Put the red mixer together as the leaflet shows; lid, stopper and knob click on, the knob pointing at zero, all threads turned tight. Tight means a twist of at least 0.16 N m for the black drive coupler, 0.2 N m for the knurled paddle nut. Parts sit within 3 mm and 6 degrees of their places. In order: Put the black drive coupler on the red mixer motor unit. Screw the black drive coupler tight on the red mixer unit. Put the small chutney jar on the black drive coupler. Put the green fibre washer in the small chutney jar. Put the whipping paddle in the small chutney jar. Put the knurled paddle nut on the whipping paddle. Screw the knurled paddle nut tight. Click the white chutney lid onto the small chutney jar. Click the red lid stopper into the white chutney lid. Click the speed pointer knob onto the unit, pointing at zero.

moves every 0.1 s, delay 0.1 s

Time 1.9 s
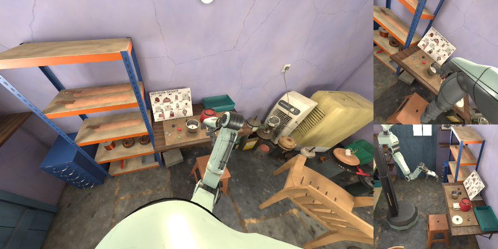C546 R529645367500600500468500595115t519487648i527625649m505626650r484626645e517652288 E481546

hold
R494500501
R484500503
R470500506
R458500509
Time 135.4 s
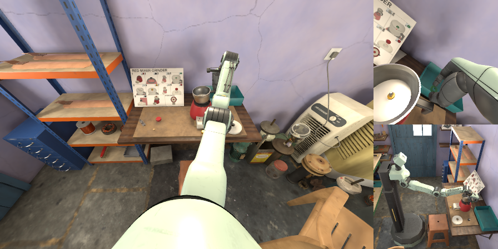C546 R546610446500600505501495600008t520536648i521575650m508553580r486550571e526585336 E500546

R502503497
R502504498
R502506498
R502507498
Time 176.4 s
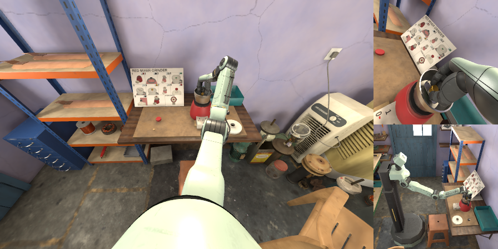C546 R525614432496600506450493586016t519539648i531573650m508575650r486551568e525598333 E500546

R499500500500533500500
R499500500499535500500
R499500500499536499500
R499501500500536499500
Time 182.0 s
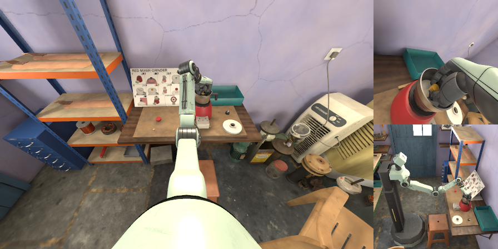C546 R524615432510599508582487556016t519538648i531574650m508574650r486551568e497609333 E500546

R499499501499525499500t500501500i500501500m500500501r500499501
R499499500499517499500t500499500m500501500
Ri500501500
R500500499500501500500t500499500i500501500m500501499
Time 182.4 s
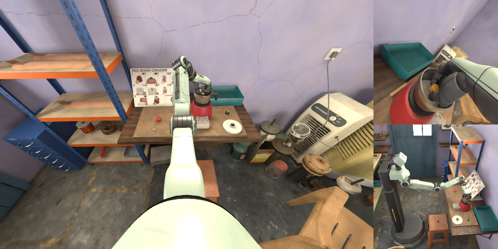C546 R524615432513599504595487527019t519537649i531575650m508576650r486550568e492596338 E500546

Rt500499500i500501500
Rt500496500i500504500m500504500
Rm500503500
Rt501498500r500500501
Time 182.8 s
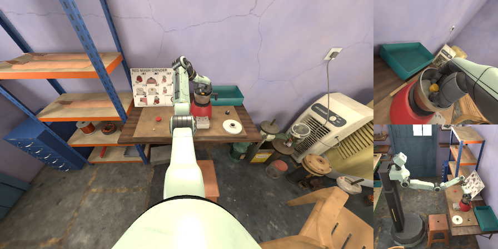C546 R524615432513599504595487527025t519535649i531578650m508578650r486550568e492595338 E500546

R500500500500495500500m500501500r500499505
R500500500500486500500t500499500i499500500r500499507
R501500499500477500500r500499507
R501500499500471500500r500500506
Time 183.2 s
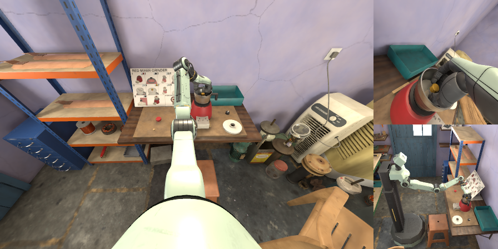C546 R524615432512599505590487541028t520533649i531580650m508580650r486549574e493600337 E500546

R501500499500468500500r500500504
R502500499500466500500
R502500499500463501500
R502500499500461501500r500500501
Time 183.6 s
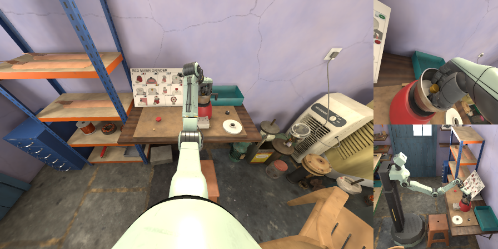C546 R524615432509599510559487580028t519533649i530580650m508580650r486549579e500613331 E500546

R502500499500461501500
R502500499500461501500
R502500500500460502500
R502500500500460502500
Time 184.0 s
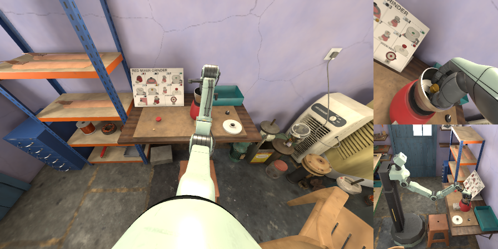C546 R525615431502599512503487599028t519532649i530580650m508580650r486549580e512616328 E500546

R502499500500463502500
R502499501500467502500
R501499501500471502500
R501499501500474501500t500502500i500497500m500497500
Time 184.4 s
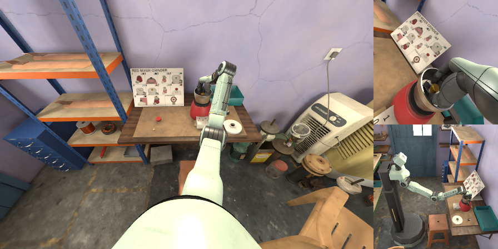C546 R525615432495599511451488586028t519532649i530580650m508580650r486549580e524606330 E500546

R501499500500477501500t500505500i500495500m500495500
R500500500500483501500i500495500m500495500
R500500500500492501500t500504500i500495500m500495500
R500499499500500501500t500499500i500499500m500499500
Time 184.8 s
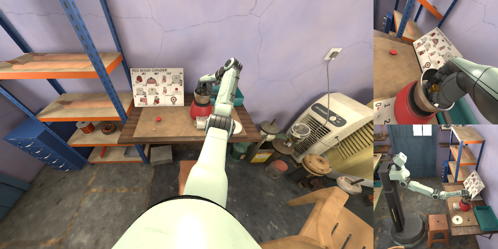C546 R525615432491599509427487567020t519536649i530575650m508576650r486549580e529592333 E500546

R500500499500510500500t500503499i500498499m500498499r500500499
R500500499500518500500t501508498i500497499m499496498r500500496
R500500499500524500500t501510497i499495498m499495497
R499500499500527500500t501508498m500495498r500500496
